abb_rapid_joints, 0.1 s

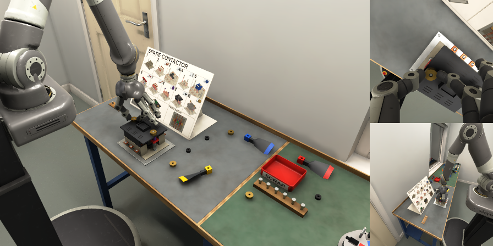R joints -28 35 -29 139 53 22 -9, 405 3 118, 0 0 -100, 63 -78 0, 21, tips 0 -24 175, 30 94 177, 0 20 178, -30 103 173. Torso joints 826. Base. Camera -90 -890 831, 52 60 -60, 75 -66 -1
MoveAbsJ [-28.3,34.8,-29.4,138.5,53.3,22.3,-8.6], vmax, fine, tool0;
g_MoveTo 20.6;
Set_thumb [0.0,-23.8,175.4];
Set_index [30.3,94.3,176.7];
Set_middle [0.0,20.1,177.8];
Set_ring [-30.3,103.0,173.5];
Set_torso [825.7];
Set_base [0.0,0.0,0.0];

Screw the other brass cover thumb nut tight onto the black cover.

MoveAbsJ [-28.1,33.4,-29.3,138.7,49.7,22.4,-11.9], vmax, fine, tool0;
g_MoveTo 23.5;
Set_thumb [0.0,-25.8,175.4];
Set_index [30.3,94.2,176.8];
Set_middle [0.0,22.1,177.8];
Set_ring [-30.3,103.0,174.0];
